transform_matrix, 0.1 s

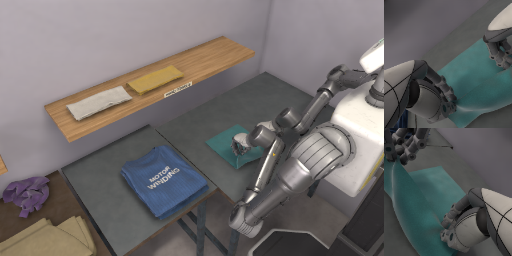R 473 -100 51, -3 0 -100, 95 31 -3, 1, tips 18 46 132, 24 64 136, 6 63 136, -11 58 131. L 463 58 99, 2 -1 -100, -100 9 -2, 0, tips 18 -45 133, 25 -60 135, 6 -60 135, -12 -55 132. Base. Camera -128 865 1139, 57 -48 -67, -64 -77 0
right matrix: -0.310 0.950 -0.031 0.473 0.951 0.310 -0.001 -0.100 0.009 -0.029 -1.000 0.051; gripper: 0.001; thumb: 0.018 0.046 0.132; index: 0.024 0.064 0.136; middle: 0.006 0.063 0.136; ring: -0.011 0.058 0.131
left matrix: -0.091 -0.996 0.015 0.463 -0.996 0.090 -0.008 0.058 0.007 -0.016 -1.000 0.099; gripper: 0.000; thumb: 0.018 -0.045 0.133; index: 0.025 -0.060 0.135; middle: 0.006 -0.060 0.135; ring: -0.012 -0.055 0.132
base: 0.000 0.000 0.000

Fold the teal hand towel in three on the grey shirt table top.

right matrix: -0.242 0.970 -0.022 0.470 0.970 0.242 -0.002 -0.105 0.003 -0.022 -1.000 0.061; gripper: 0.000; thumb: 0.019 0.062 0.125; index: 0.022 0.050 0.131; middle: 0.006 0.057 0.133
left matrix: -0.090 -0.996 0.016 0.463 -0.996 0.090 -0.008 0.058 0.007 -0.016 -1.000 0.099; thumb: 0.020 -0.064 0.125; index: 0.023 -0.048 0.130; middle: 0.006 -0.054 0.132
